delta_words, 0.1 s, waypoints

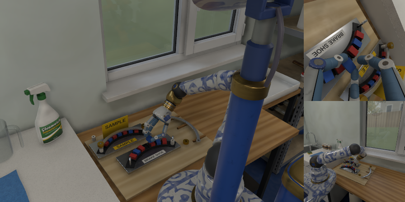R -4 809 939, -55 70 -46, -79 -26 56, 26, tips 0 -24 146, 13 7 144, -20 13 146. Base. Camera 905, 1 55 83, 100 -1 0

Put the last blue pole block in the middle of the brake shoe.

R left 9 down 6 near 7 tipnear 1 ccw 2 tipleft 1 close 15t500504498i500500500m505493497 B500500500
